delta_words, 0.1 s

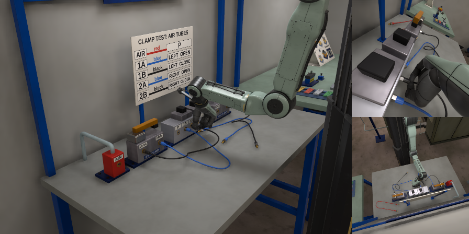R 91 643 1394, -27 96 -1, 69 20 70, 0, tips 22 47 128, 25 64 130, 8 54 76, -14 52 68. Base. Camera 689, -1 38 92, 100 2 0

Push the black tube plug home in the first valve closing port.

R left 7 away 7 tipaway 0t504521487i504480487m500500500r500500500 B500500500
